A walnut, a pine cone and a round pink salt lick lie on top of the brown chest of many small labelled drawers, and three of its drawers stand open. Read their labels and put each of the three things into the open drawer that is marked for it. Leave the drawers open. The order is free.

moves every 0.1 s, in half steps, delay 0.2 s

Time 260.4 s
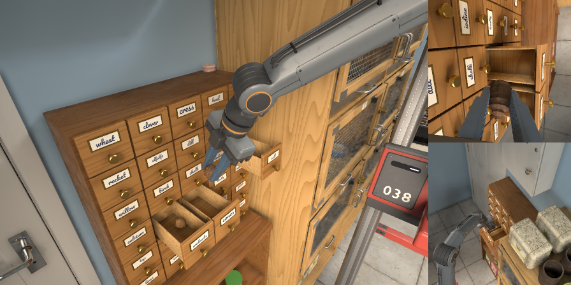C529 R490600381464589529552545427030e611491351

R500566518508488491500
R495544512507492495500
R496520507
R497506503500498500500
hold
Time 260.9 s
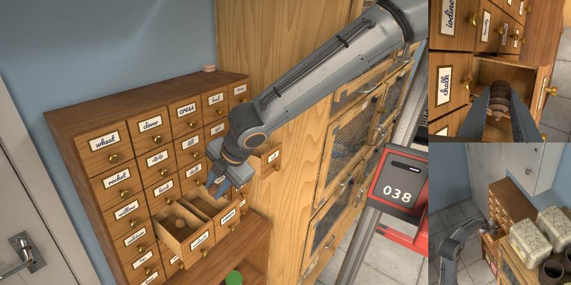C529 R490619386468589532564546438030e600495353

hold
R496516502
R492532506
R485548514
R483554517
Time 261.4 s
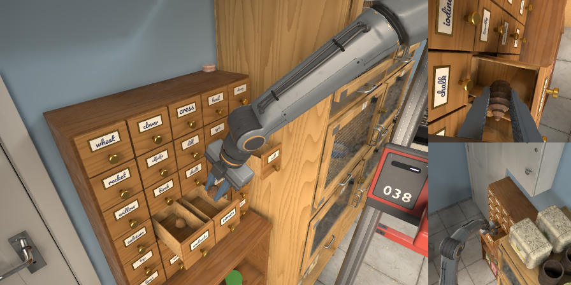C529 R489622386467589532564545438030e597496353

R477560520
R479558521
R479556521
R481552518
R484540515
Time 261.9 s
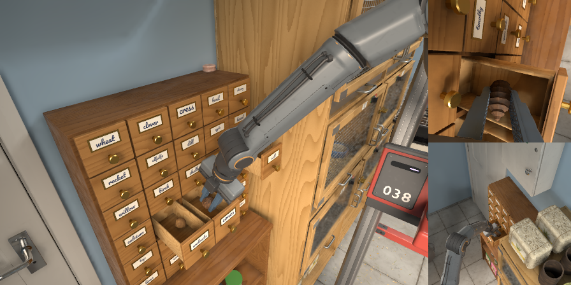C529 R484636391468589531564545438030e587502356

R489526509
R496512505
hold
R500502500
hold
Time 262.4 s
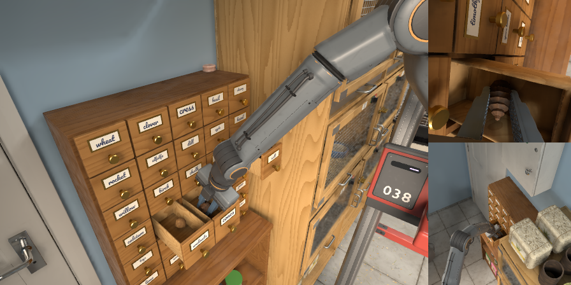C529 R481644394467589531564545438030e579507359

R500502500500500500512
hold
hold
hold
hold
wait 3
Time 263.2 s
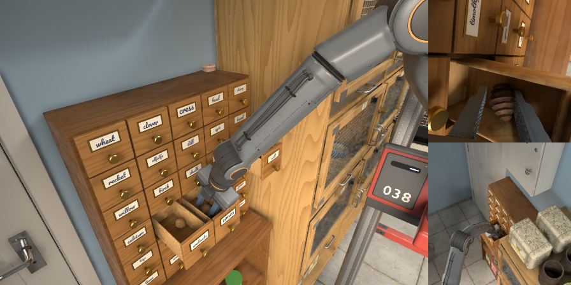C529 R481644394467589531564545438042e579507359

hold
hold
hold
R505486494
R512468489
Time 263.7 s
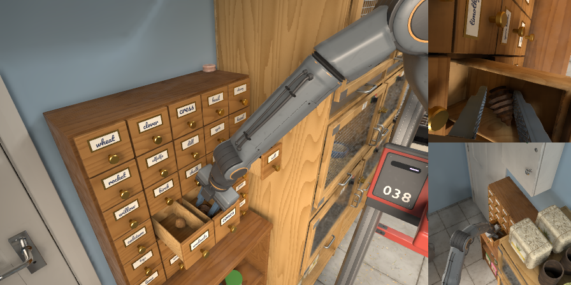C529 R481644394467589531564545438042e579507359

R519446482
R524434476
R528424471500502500500
R529420472499504502503
R531414477498512506500
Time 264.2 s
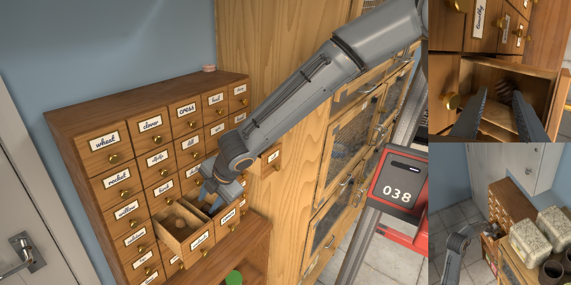C529 R485634390467589532564546438042e588501356

R532410485495522512505
R528406501494528516500
R527404518494532516503
R525404529494532516500
R527404534494532516503
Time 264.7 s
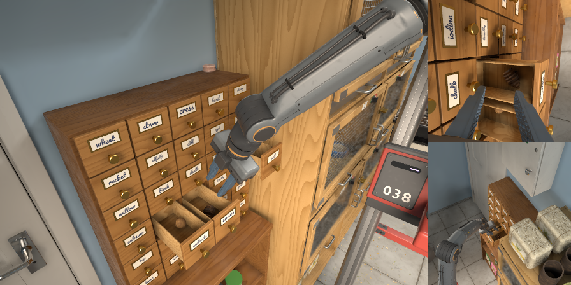C529 R493610386464587534549549428047e608492352

R527404536494532516500
R527404536496532517500
R527404536496532517500
R527404536494532516505
R524404537494532516500
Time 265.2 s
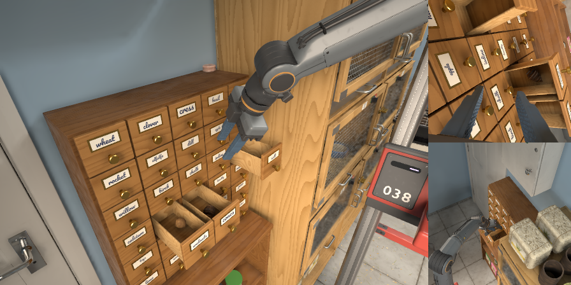C529 R500583395461583540517549415053e626488350

R527404536496530517503
R525406538496532517500
R524408539496532517500
R516420546496532517500
R511430552496532517505
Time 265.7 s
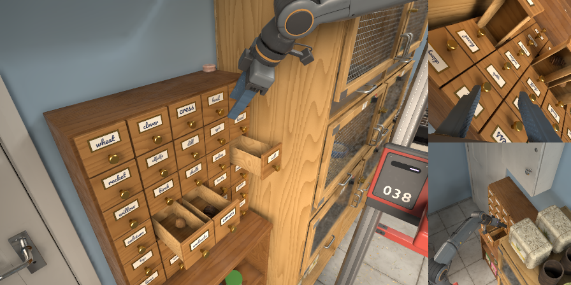C529 R507557405461579547483544412061e637488348

R500442561496532517500
R494454569496530517503
R487468576494532519500
R478480584494532519503
R471492591496532517500
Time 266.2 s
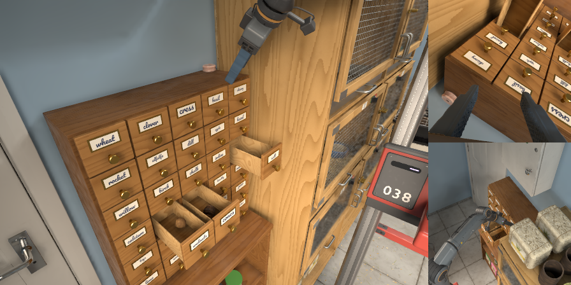C529 R509539420463576554451534419069e635488349

R466500597496532517500
R463502598496532517500
R464504596496530517505
R466506595496530517500
R465508592498528517500
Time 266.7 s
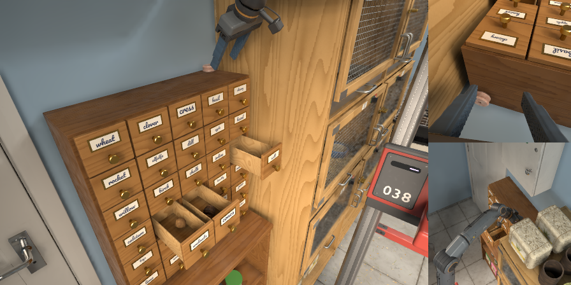C529 R501537445468574560425519437072e619490357

R468510586498528517500
R473512577498526514503
R480510560498518511500
R486508538499512507500
R494502519
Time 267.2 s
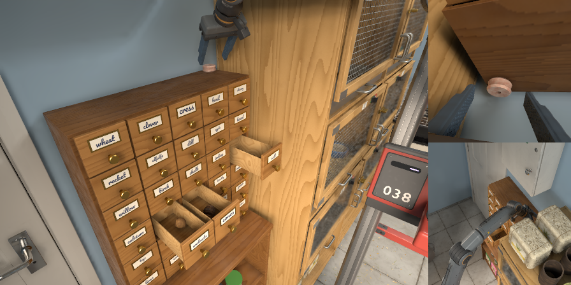C529 R492539469474572564409504459080e601497371

R498504506502502501500
R501498498
hold
R497502500
R499508504
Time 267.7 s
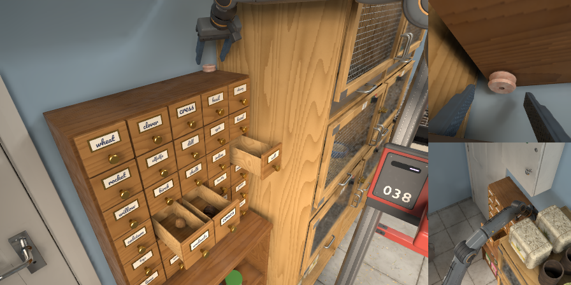C529 R490540475475572565407500464080e597500374

R498518509
R497524513
R494526513
R495522512
R496514507
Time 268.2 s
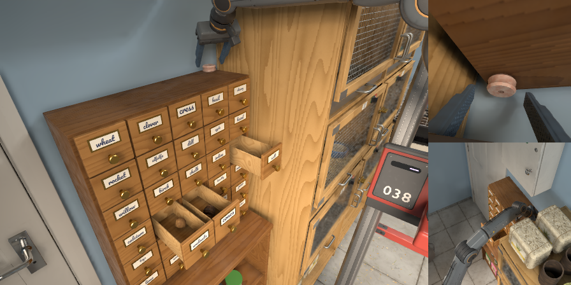C529 R489544476475572565407500464080e597500375

hold
hold
hold
hold
R502500501500500500460
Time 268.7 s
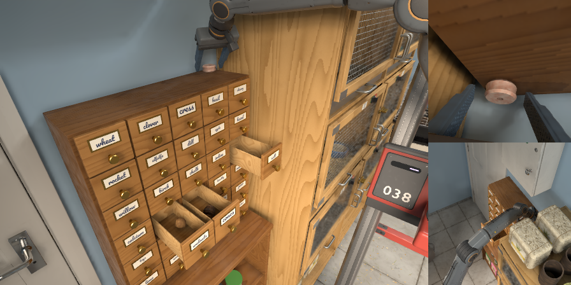C529 R488547478475572565407500464080e595501376

R502500501500500500460
R500500500500500500460
hold
R501500498500500500460
R501500498500500500460
R500500500500500500490
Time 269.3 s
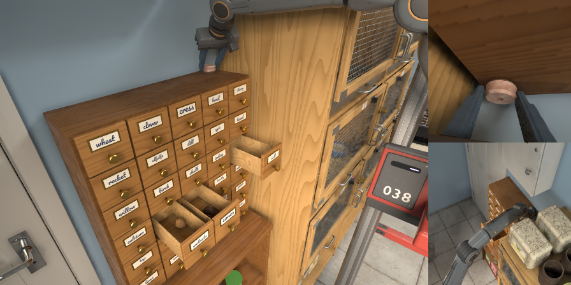C529 R488547478475572565407500464049e595501376

R500500500500500500490
R500500500500500500490
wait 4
R501486498497502503500
R502470494493506505500
R510452485492510506500
R519448474489514509500
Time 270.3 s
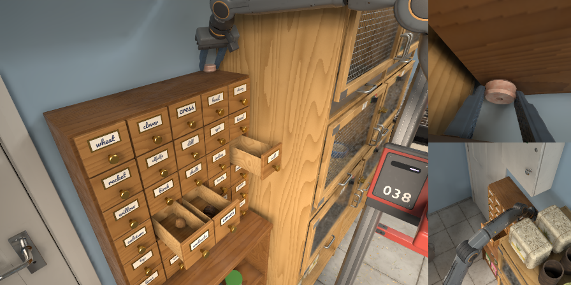C529 R488546478475572565406499465049e596501376

R541460453487518512500
R559482435485520514500
R568494424485520514500
R570500423484518513500
R571502421484518513500
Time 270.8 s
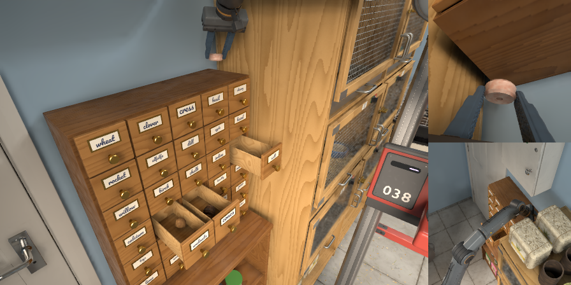C529 R497536468477576560403487479049e603496370

R571502424484520513500
R571500424485520511500
R568504424484520513500
R568510424483520514500
R566522427483522514500
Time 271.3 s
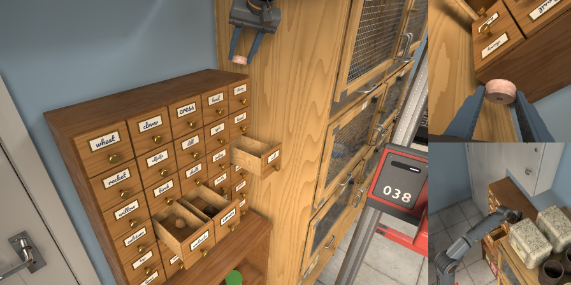C529 R518537446477581553404472501049e628488354

R556540435480524514500
R544558446480524514500
R528578461481524516500
R515590473481522516500
R505598485483520514500
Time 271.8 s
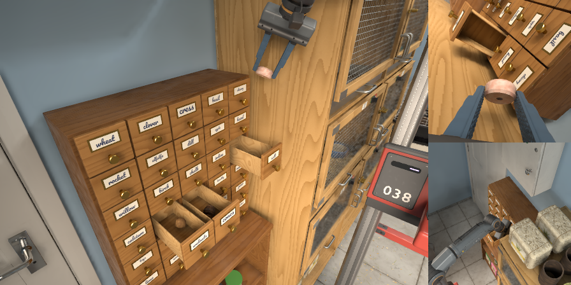C529 R533545430475586545411461525049e642488345

R498600493485520514500
R494602498485520514500
R492598501485518514500
R490592502487516512500
R489580504488516511500
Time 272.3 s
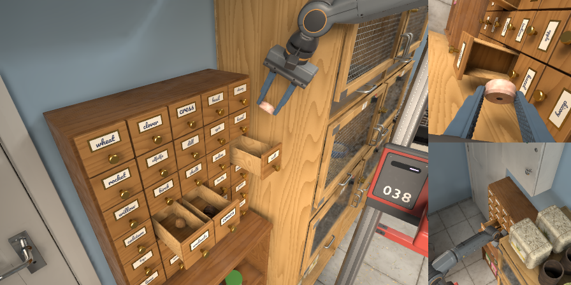C529 R534572426472588537424456548049e643488345

R489560506492512509500
R491538508495508506500
R495520503
R496506502499502502500
hold
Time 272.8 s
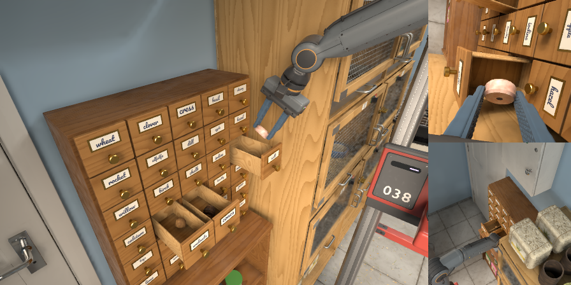C529 R532592427468589532436455562049e636488350

hold
R497512503
R492530509
R486546517
R483554520
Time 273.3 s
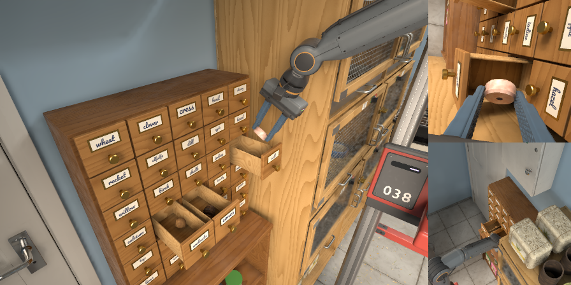C529 R531594427468589532436455562049e634488350

R480560523
R479562524
R479558521
R481552518
R485540514
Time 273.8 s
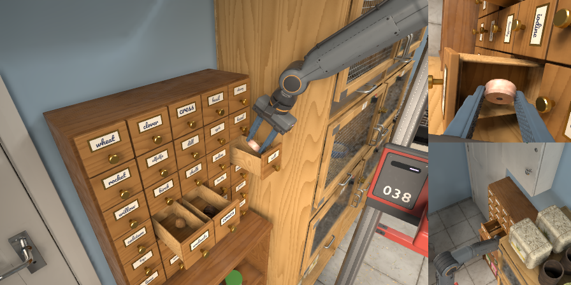C529 R526610433468589531436455562049e620490361

R489528509
R495512506
R499502502
hold
hold
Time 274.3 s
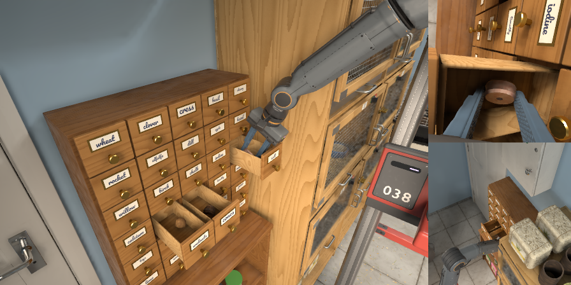C529 R523618436468589532436455562049e615492365

R500502500500500500510
R500502500500500500508
hold
hold
hold
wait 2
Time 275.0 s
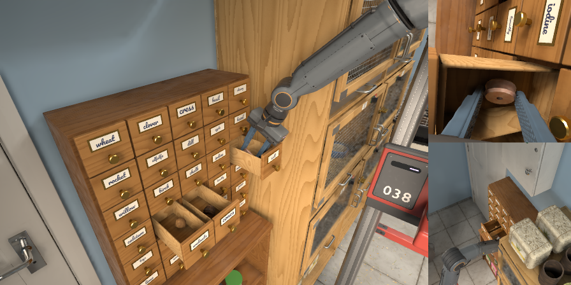C529 R523618436467589532436454562057e615492365

hold
R504484495
R510468488
R519450482
R522438477
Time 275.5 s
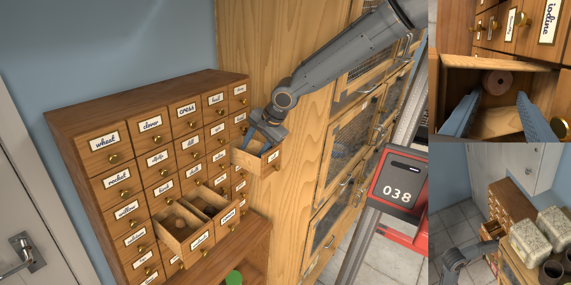C529 R523617436467589532436455562056e616491364

R526428473
R528424471501496498507
R528424471507488495500
R525422471509480492514
R518424468512474492500
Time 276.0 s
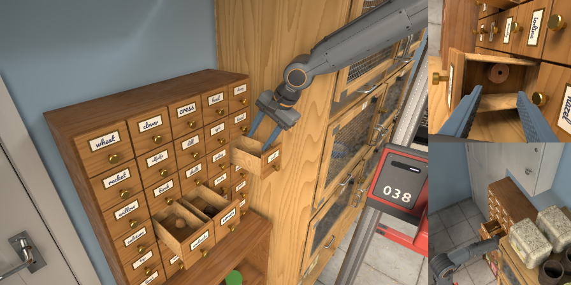C529 R529600429467589532436454561056e630488354

R510428467513470491507
R505428464516468490500
R502430464515470492507
R500432463513472491500
R500436466513472491504
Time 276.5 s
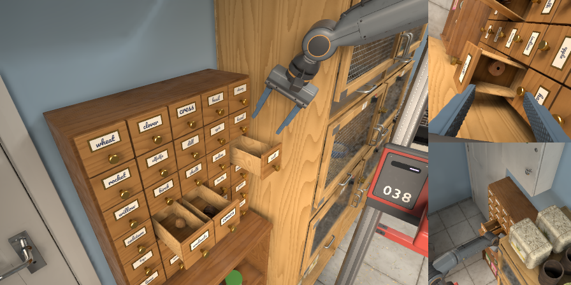C529 R534580421465587535420453537078e645488344

R498448472511476494500
R501458477508482497500
R499474486505490497500
R499484492503494497500
R498494496
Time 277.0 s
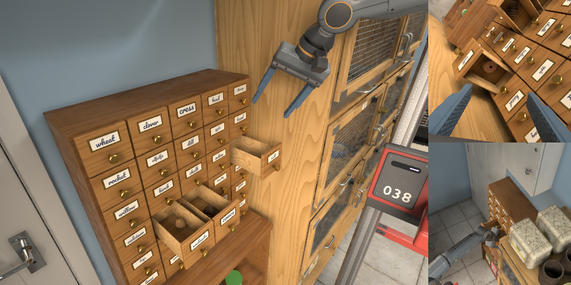C529 R534564412463585537411456512089e654489340

hold
R500500500
hold
hold
hold
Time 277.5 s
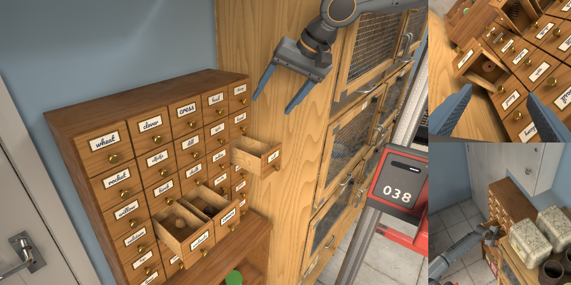C529 R534562411463585537410457509089e655489340

hold
hold
hold
hold
hold
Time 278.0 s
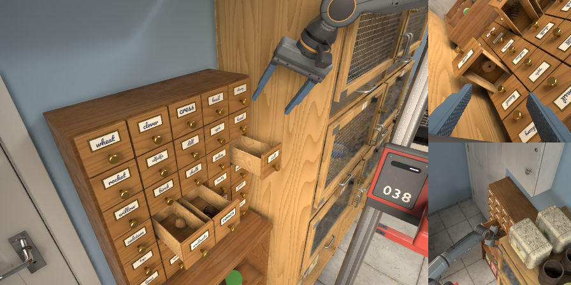C529 R534562411463585537410457509089e655489340

done
